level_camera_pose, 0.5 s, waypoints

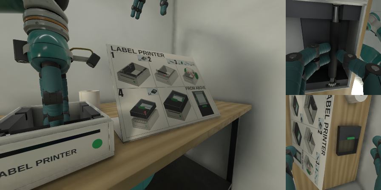R 17 -240 420, -20 95 25, -62 -32 72, 126, tips 0 -75 146, 12 74 147, -12 74 147. L -147 69 185, 11 98 -14, 59 -17 -79, 7, tips 0 12 143, 12 -12 146, -12 -12 146. Base. Head 6 7. Camera 145, 0 12 99, 100 0 0
R504440355480595525438468572126t500500500i500500500m500500500 L463517296511598486559483421007t500500500i500500500m500500500 B500500500 E500500

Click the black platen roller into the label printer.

L463516297511599487559483421010t500502500i500498500m500497500 E499500
